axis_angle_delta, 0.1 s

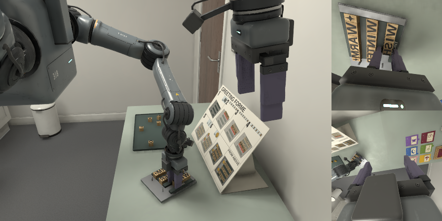R 512 -358 532, 15 -1 -99, -1 -100 1, 94. L 408 -2 35, 1 0 -100, 54 -84 0, 31. Base. Camera 348 -714 697, 4 89 -45, 100 -6 -2

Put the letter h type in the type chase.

right position: 0.0 0.0 0.0
left position: 0.0 0.0 0.0; gripper: 3.6
base: 0.0 0.0 0.0
